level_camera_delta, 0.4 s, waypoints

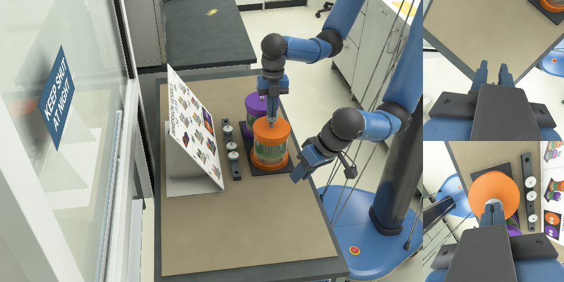R 157 812 1103, 0 99 -15, -100 0 -2, 5. L 198 807 805, -40 90 16, 79 24 56, 25. Base. Camera 1026, -3 64 77, 100 5 0

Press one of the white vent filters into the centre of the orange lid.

R500508499500500500495 L500500500 B500500500
